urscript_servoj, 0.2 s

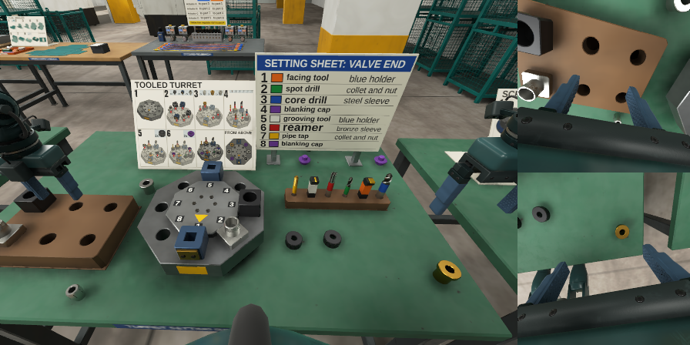R joints 121 82 -106 119 101 -101 37, 352 -370 225, 0 0 -100, 0 -100 0, 110. L joints 110 64 -118 81 -80 82 11, 487 447 140, 0 -1 -100, -5 -100 1, 70. Torso joints 389. Base. Head -2 40. Camera 114 -2 507, 76 -2 -64, -3 -100 0
servoj([2.1138, 1.4299, -1.8482, 2.0752, 1.7630, -1.7615, 0.6533]) # right
rq_move(0) # right
servoj([1.9255, 1.1249, -2.0638, 1.4183, -1.3878, 1.4254, 0.1908]) # left
rq_move(93) # left
set_torso([0.389])
set_base([0.000, 0.000, 0.0000])
set_head([-0.0300, 0.7009])

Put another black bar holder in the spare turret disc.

servoj([2.1130, 1.4298, -1.8488, 2.0751, 1.7627, -1.7612, 0.6533]) # right
servoj([1.8564, 1.0675, -2.0436, 1.1383, -1.3540, 1.4300, -0.0283]) # left
rq_move(92) # left
set_base([0.000, 0.000, -0.0001])
